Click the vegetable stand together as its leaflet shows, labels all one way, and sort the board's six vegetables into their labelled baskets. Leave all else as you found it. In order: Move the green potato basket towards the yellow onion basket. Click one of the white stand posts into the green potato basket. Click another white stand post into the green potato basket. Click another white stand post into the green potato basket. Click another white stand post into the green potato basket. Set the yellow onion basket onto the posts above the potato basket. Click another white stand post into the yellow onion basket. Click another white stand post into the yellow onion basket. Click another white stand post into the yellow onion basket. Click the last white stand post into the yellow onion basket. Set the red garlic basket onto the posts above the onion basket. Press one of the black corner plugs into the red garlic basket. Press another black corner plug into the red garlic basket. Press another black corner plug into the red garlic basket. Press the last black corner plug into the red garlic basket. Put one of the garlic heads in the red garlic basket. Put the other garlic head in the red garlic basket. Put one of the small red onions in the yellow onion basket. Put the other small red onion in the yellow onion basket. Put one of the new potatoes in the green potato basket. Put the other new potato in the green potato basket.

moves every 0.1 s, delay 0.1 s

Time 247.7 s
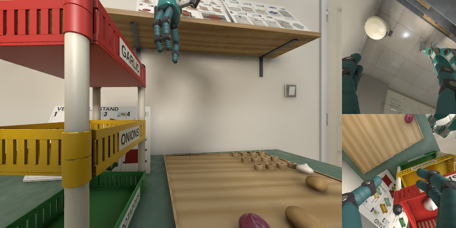C500 R504459335500600500463500407061t500460645i512538646m488538646e569427305 L375496171500600500581500558126t500575645i512426647m488426647e417454111 E464500

R560517516500503500500
R557524515
R555530514499502499500
R553534513500503499500
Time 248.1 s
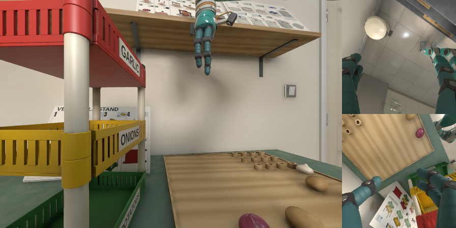C500 R533471342500600500459500409061t500460645i512538646m488538646e590437304 L375496171500600500581500558126t500575645i512426647m488426647e417454111 E464500

R552536513
R551537514500502500500
R551537514499503500500
R552536513
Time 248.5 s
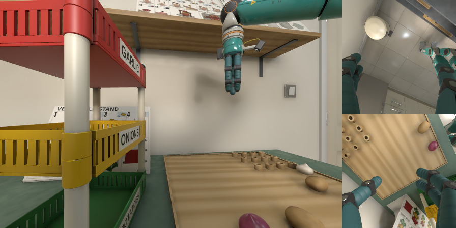C500 R552485348500600500456500410061t500460645i512538646m488538646e606448299 L375496171500600500581500558126t500575645i512426647m488426647e417454111 E464500

R552536513500502499500
R552537513500503499500
R551537513
R551536513501502500500e517516486
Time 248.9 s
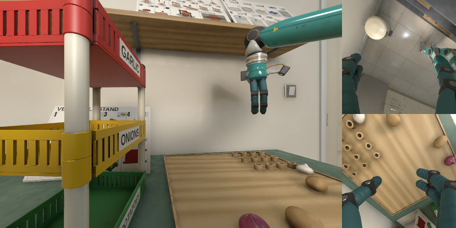C500 R578503355500600500453500412061t500460645i512538646m488538646e616456292 L375496171500600500581500558126t500575645i512426647m488426647e417454111 E464500

R552536513501503500500e514515488
R552536513e510511491
R551535513500502500500e506506495
R552536513500503499500
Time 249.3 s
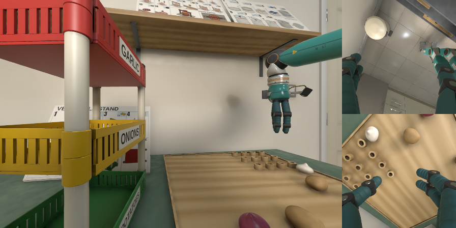C500 R600519361499600499450499414061t500460645i512538646m488538646e621461288 L375495171500600500581500558126t500575645i512426647m488426647e417454111 E464500

R550534513
R548533512501502499500
R540527510501502500500
R530519508
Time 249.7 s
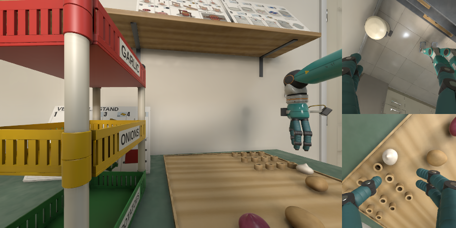C500 R620532366500600500447500415061t500460645i512538646m488538646e618460291 L375496171500600500581500558126t500575645i512426647m488426647e417454111 E464500

R518511505501501499500
R507505502
hold
R500500500500500500500
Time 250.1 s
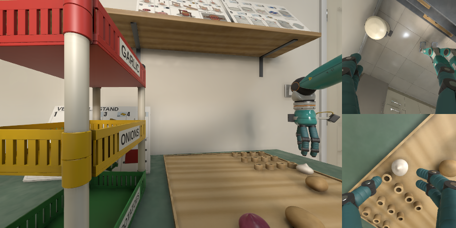C500 R623534367500600501446501416061t500460645i512538646m488538646e617460293 L375496171500600500581500558126t500575645i512426647m488426647e417454111 E464500

hold
hold
R499513500
R498525500
R499529500
